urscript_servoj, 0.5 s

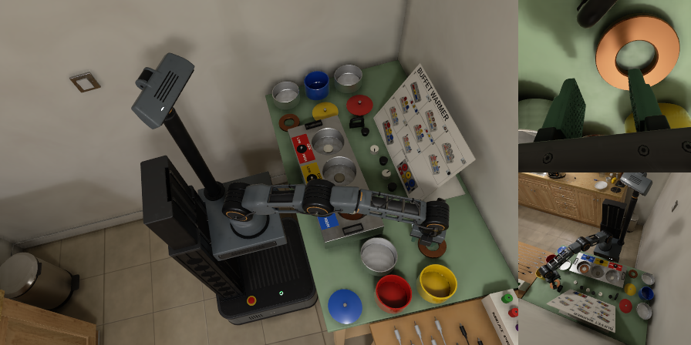R joints 25 60 38 0 83 -82, 627 -265 918, -1 1 -100, 84 -54 -1, 46. Torso joints 428. Base. Camera 221 -650 2240, -5 51 -86, 97 -20 -17
servoj([0.4382, 1.0477, 0.6633, 0.0005, 1.4409, -1.4399])
rq_move(131)
set_torso([0.428])
set_base([0.000, 0.000, 0.0000])

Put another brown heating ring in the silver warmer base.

servoj([0.4349, 1.1401, 0.5306, -0.0002, 1.4819, -1.5063])
set_base([0.000, 0.000, 0.0005])
